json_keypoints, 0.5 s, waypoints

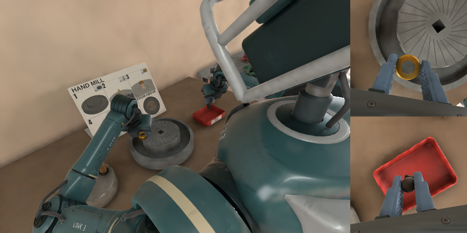R 520 -349 114, 40 -13 -91, -31 -95 0, 17. L 490 59 153, 32 -31 -90, -69 -72 0, 34. Base. Camera -28 276 624, 65 -48 -59, -62 -78 -6
{"right": {"points": [471.2, -332.9, 222.7, 525.4, -331.3, 114.1, 514.0, -366.0, 114.1]}, "left": {"points": [452.2, 95.8, 260.8, 471.4, 39.6, 153.1, 508.9, 78.6, 153.0]}, "base": [0.0, 0.0, 0.000]}

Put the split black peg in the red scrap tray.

{"right": {"points": [472.8, -332.0, 184.6, 524.4, -338.1, 76.0, 518.2, -357.1, 76.0]}, "left": {"points": [452.3, 95.8, 261.0, 483.2, 51.7, 153.3, 497.1, 66.1, 153.2]}, "base": [-0.1, -0.1, 0.000]}
